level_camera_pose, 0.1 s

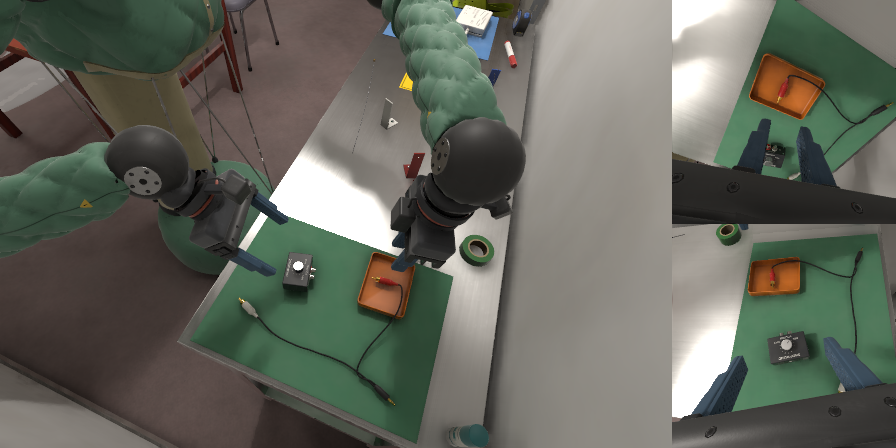R -79 470 268, 64 77 -8, -12 0 -99, 86. L 120 453 245, -17 99 2, -12 0 -99, 31. Camera 585, 4 84 55, 100 -5 0
R480618317564577492488500401086 L530613311483599502488500401031

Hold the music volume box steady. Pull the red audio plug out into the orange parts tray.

done
